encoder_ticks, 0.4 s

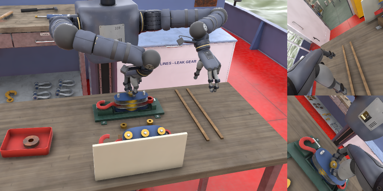R joints 105 6 -109 80 -42 97 55, 418 -1 92, 0 -1 -100, -98 -21 0, 17, tips 12 31 124, 24 63 125, 5 62 124, -10 43 56, -22 41 51. L joints 106 69 -97 122 65 -75 64, 511 292 143, 2 0 -100, -99 -13 -2, 96, tips 16 12 123, 24 -106 124, 7 -106 126, -10 -40 66, -21 -39 60. Torso joints 638. Base. Camera 1387 -341 734, -78 32 -54, 35 93 4
3239,2115,809,2956,1573,3156,2679,17,12,31,124,24,63,125,5,62,124,-10,43,56,-22,41,51,3258,2838,940,3441,2792,1192,2778,96,16,12,123,24,-106,124,7,-106,126,-10,-40,66,-21,-39,60,638,0,0,2048

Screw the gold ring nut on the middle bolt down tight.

3253,2234,792,3043,1644,2936,2980,2,21,55,115,21,49,120,5,53,121,-10,43,56,-21,41,52,3257,2839,939,3440,2792,1193,2776,96,15,12,123,24,-106,124,7,-106,126,-10,-40,66,-21,-39,59,638,0,0,2048
